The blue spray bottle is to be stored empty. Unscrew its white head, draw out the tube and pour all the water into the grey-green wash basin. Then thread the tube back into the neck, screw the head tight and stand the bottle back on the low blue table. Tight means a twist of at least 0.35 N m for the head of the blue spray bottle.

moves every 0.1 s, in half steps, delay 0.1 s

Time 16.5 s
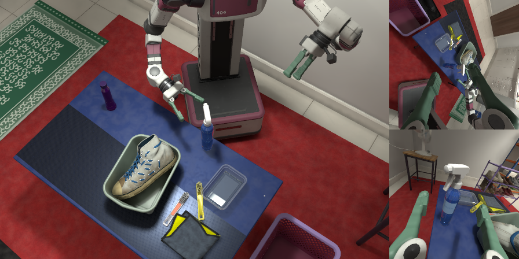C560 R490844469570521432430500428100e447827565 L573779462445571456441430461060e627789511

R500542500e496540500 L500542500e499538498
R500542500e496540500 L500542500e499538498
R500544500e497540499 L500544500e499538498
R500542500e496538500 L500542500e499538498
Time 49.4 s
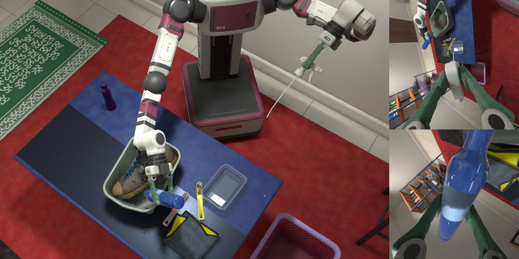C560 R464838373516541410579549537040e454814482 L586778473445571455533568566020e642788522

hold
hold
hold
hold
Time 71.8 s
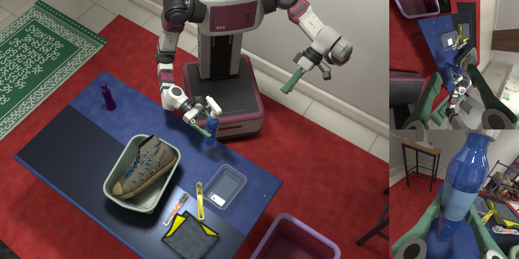C560 R507858453571522433432498427040e458851548 L572797461445570455462431439056e626807511

R489556505
R500542500
R502530499500500500500
R500518500
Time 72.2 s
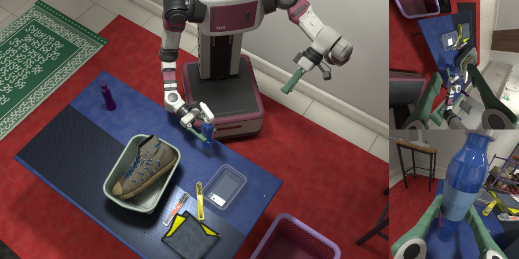C560 R506868453570521432430500428040e462851550 L572797461445570455462431439056e626807511

R500510500
hold
hold
R500502500500500500535
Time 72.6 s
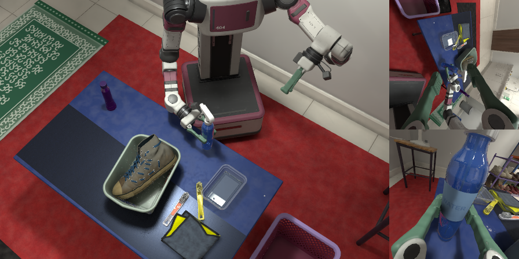C560 R506868453570521432430500428040e462852550 L572797461445570454462431439056e626807511

hold
hold
hold
hold
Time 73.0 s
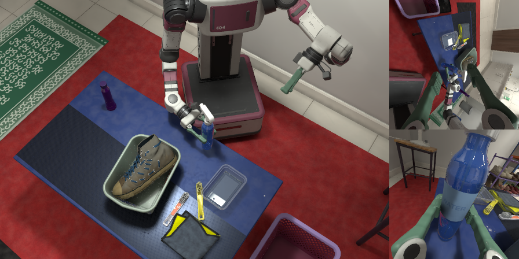C560 R506868453570521432430500428047e462852550 L572797461445570455462431439056e626807511

hold
hold
hold
hold
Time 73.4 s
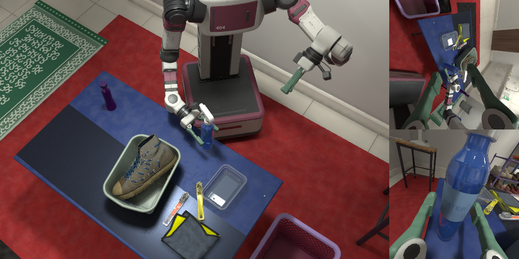C560 R506868453570521432430500428075e462852550 L572797461445570455462431439056e626807511

hold
R499502503500500500525
R489500511
R477498522
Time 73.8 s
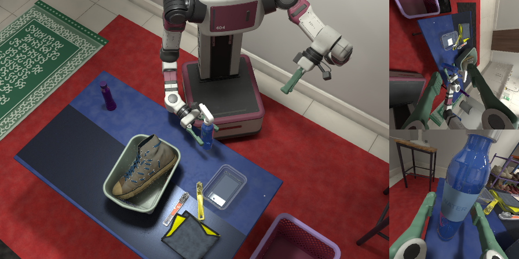C560 R505868454570521432430500428075e461851551 L572797461445570455462431439056e626807511

R463492537
R452484546
R444474553
R445468555
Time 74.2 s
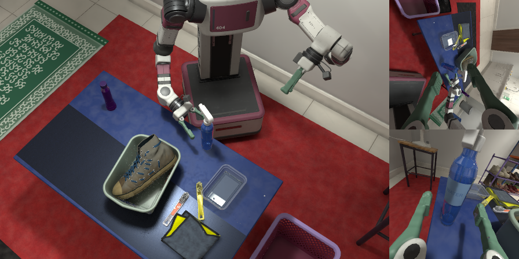C560 R495864464570521432430500428097e452848561 L572797461445570455462431439056e626807511

R456474542
R474484526
R487494512
hold
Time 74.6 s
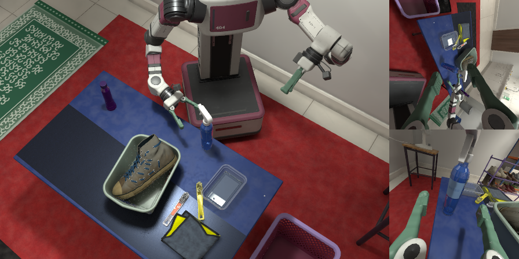C560 R488860471570521432431500428100e445843567 L572797461445570455462431439056e626807511

hold
hold
hold
hold
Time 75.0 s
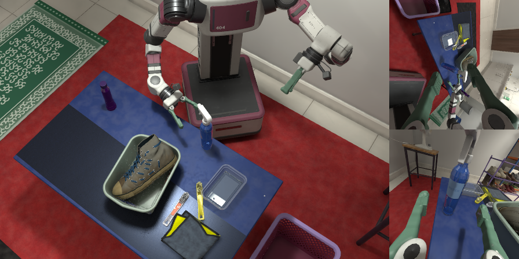C560 R488860471570521432430500428100e445843567 L572797461445570455462431439056e626807511

hold
hold
hold
hold
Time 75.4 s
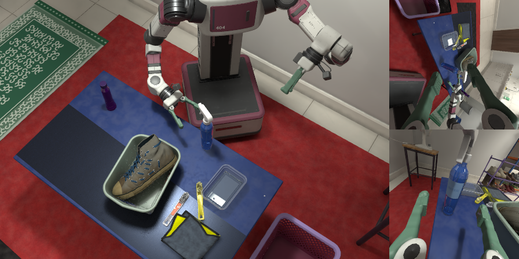C560 R488860471570521432430500428100e445843567 L572797461445570454462431439056e626807511

hold
hold
hold
hold
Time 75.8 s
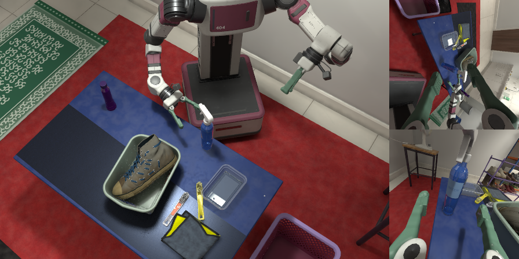C560 R488860471570521432430500428100e445843567 L572797461445570454462431439056e626807511

hold
hold
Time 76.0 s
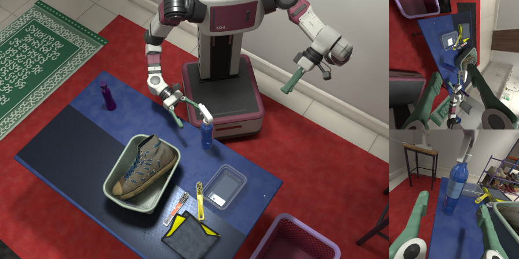C560 R488860471570521432430500428100e445843567 L572797461445570454462431439056e626807511

hold
hold
hold
hold
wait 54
done
